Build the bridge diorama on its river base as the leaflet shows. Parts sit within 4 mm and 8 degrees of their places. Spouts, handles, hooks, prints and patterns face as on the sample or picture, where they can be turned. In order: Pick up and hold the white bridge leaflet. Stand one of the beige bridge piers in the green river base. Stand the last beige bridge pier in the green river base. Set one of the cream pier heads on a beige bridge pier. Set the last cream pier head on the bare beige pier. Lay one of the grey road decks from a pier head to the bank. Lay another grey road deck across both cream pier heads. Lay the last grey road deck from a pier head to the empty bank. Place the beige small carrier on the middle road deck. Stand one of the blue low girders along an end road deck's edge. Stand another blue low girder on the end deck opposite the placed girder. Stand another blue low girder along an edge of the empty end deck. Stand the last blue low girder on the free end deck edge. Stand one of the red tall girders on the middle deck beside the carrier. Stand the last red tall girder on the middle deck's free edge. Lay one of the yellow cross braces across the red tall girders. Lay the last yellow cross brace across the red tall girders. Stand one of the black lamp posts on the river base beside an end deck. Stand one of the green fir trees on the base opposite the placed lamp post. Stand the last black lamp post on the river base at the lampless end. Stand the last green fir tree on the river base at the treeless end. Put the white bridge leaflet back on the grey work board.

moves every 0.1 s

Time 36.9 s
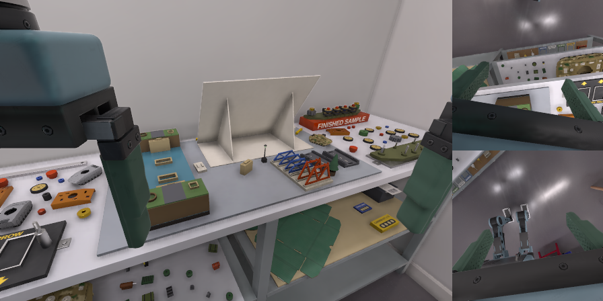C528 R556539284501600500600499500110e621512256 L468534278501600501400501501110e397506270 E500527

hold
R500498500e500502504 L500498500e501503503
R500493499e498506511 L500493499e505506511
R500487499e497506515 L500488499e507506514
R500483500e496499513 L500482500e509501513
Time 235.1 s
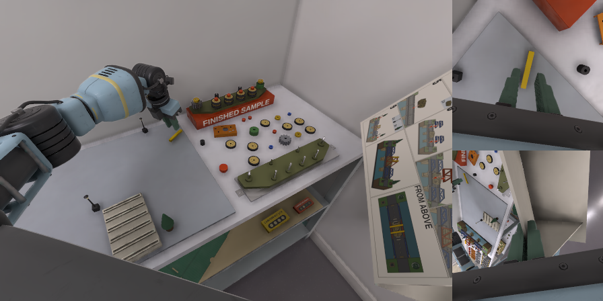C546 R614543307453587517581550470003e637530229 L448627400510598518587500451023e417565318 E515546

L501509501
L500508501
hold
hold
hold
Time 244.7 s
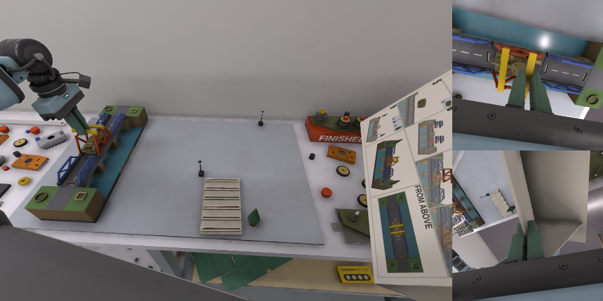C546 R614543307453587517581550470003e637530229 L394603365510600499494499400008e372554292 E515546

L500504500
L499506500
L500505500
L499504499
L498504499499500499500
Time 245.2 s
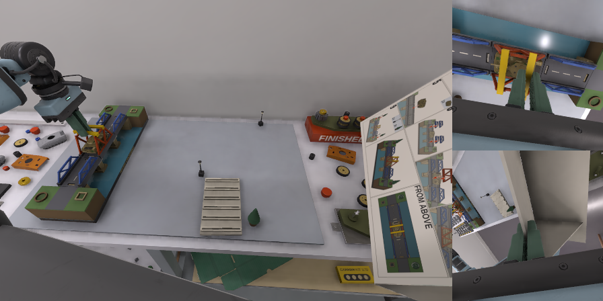C546 R614543307453587517581550470003e637530229 L394604366510600499494500400008e372554292 E515546

L498505500499500496500
L499506500499500493500
L498507500499500493500
L498509500499500495500
L499510500
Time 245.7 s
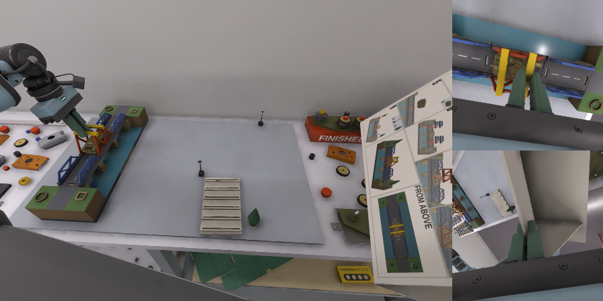C546 R614543307453587517581550470003e637530229 L394605366521598498494500400008e371555291 E515546

L498511500
hold
hold
hold
L499508500499500500500
L500505500
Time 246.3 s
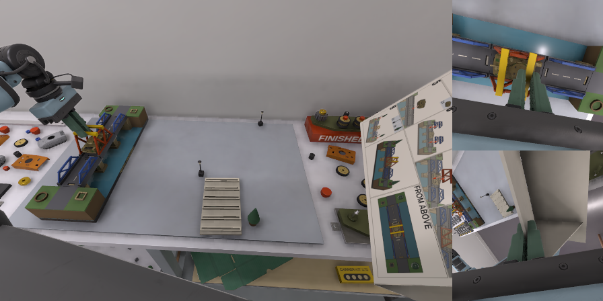C546 R614543307453587517581550470003e637530229 L393605366522598499494500400008e371555291 E515546

L500502500
L500500500500500500500
L500499500
L498499500
L498502500500499500500
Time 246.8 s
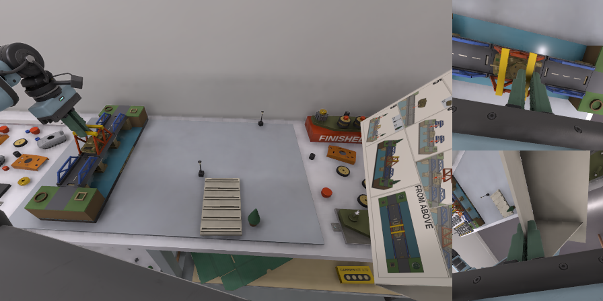C546 R614543307453587517581550470003e637530229 L393605365521598498494500400008e371555291 E515546

L499505500
L500507500
L500510500499500501500
L499511500
hold
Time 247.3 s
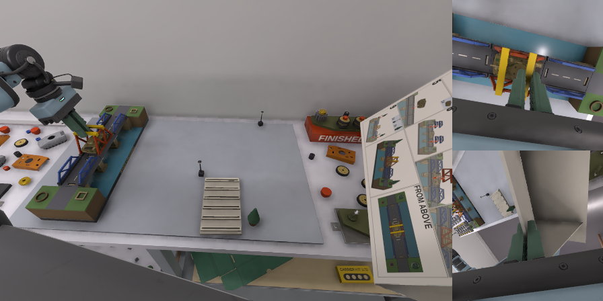C546 R614543307453587517581550470003e637530229 L393605366522597499495500400008e371555291 E515546

hold
hold
L499508500499500501500
L500505500
L500502500500500501500
L500499500
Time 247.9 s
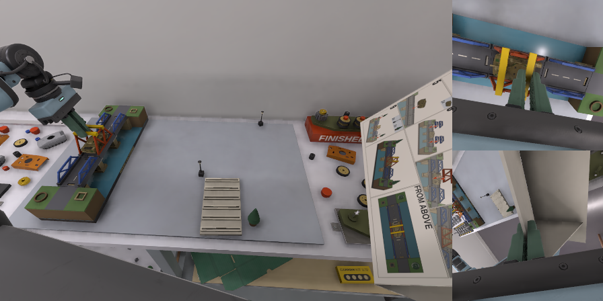C546 R614543307453587517581550470003e637530229 L393605365523597499494500400008e371555290 E515546

hold
L499499500500501500500
L499502500500501501500
L499505500
L500508500499500501500
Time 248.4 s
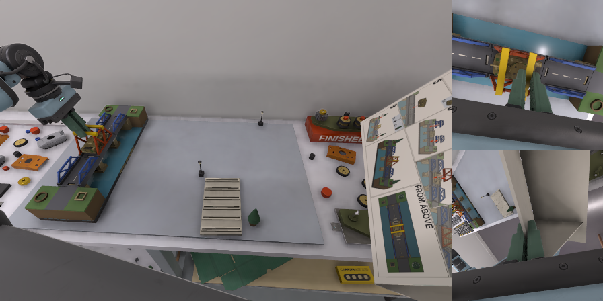C546 R614543307453587517581550470003e637530229 L393605366522598499494500400008e371555291 E515546

L499511500
L499511500
hold
hold
hold
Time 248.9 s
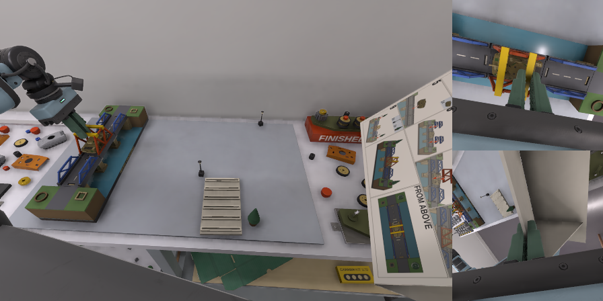C546 R614543307453587517581550470003e637530229 L393606366522598498494500400008e371555291 E515546

L500504500
L500501500499500501511
hold
hold
hold
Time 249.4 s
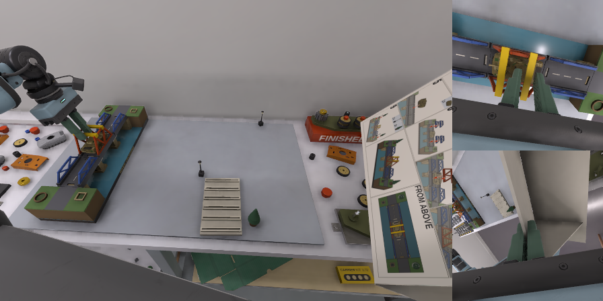C546 R614543307453587517581550470003e637530228 L393606365521598498494499400019e372555291 E515546

L500498500
L500492500
L501486500
L504485499
L511488498500500501510
